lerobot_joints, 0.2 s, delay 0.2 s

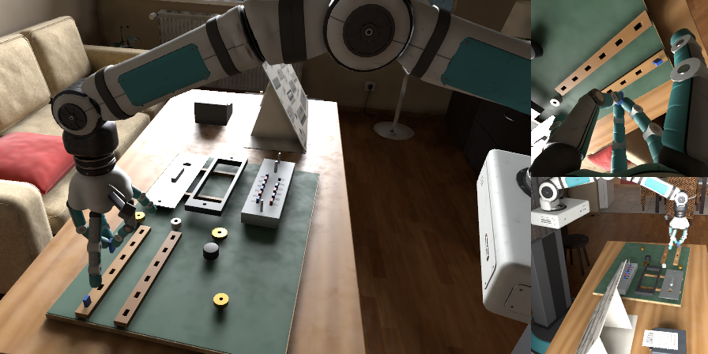R joints -17 66 50 0 64 7, 747 215 96, 0 0 -100, 98 18 0, 3, tips 0 -9 146, 100 -32 139, 6 7 147, -7 8 147, -99 -32 140. Torso joints 738. Base. Camera 300 638 591, 30 -79 -53, -92 -38 5
{"j1.pos": -17.2, "j2.pos": 65.9, "j3.pos": 50.4, "j4.pos": 0.1, "j5.pos": 63.7, "j6.pos": 6.7, "grip.pos": 2, "thumb_x.pos": 0.0, "thumb_y.pos": -9.1, "thumb_z.pos": 146.0, "index_x.pos": 99.9, "index_y.pos": -32.5, "index_z.pos": 138.7, "middle_x.pos": 5.9, "middle_y.pos": 7.4, "middle_z.pos": 146.9, "ring_x.pos": -6.7, "ring_y.pos": 7.8, "ring_z.pos": 146.7, "little_x.pos": -98.7, "little_y.pos": -31.9, "little_z.pos": 140.2, "t1.pos": 738.4, "forward.pos": 0.0, "left.pos": 0.0, "turn_left.pos": 0.0}

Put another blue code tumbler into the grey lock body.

{"j1.pos": -11.2, "j2.pos": 53.9, "j3.pos": 71.3, "j4.pos": 0.0, "j5.pos": 55.0, "j6.pos": 0.8, "grip.pos": 0, "thumb_x.pos": 0.0, "thumb_y.pos": 2.4, "thumb_z.pos": 139.1, "index_x.pos": 90.4, "index_y.pos": -29.3, "index_z.pos": 144.6, "middle_x.pos": -1.4, "middle_y.pos": -1.9, "middle_z.pos": 140.1, "ring_x.pos": 1.3, "ring_y.pos": -1.3, "ring_z.pos": 139.7, "little_x.pos": -89.9, "little_y.pos": -29.1, "little_z.pos": 145.1, "t1.pos": 738.4, "forward.pos": 0.0, "left.pos": 0.0, "turn_left.pos": 0.0}
